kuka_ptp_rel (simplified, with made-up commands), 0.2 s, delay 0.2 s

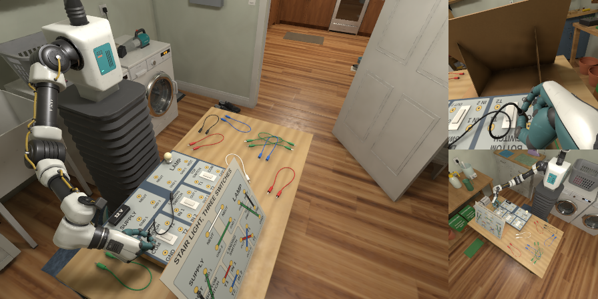R joints 25 43 64 84 -59 3, 553 -443 85, 18 71 -68, 97 -25 -1, 2, tips 18 34 107, 20 57 108, 7 45 62, -11 43 55, -22 42 50. Torso joints 446. Base. Camera 913 -711 830, -29 68 -67, 91 41 3

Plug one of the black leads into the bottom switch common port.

PTP_REL {A1 0.34, A2 -0.36, A3 -0.91, A4 -0.03, A5 0.06, A6 -0.76}
GRIP(0.0)
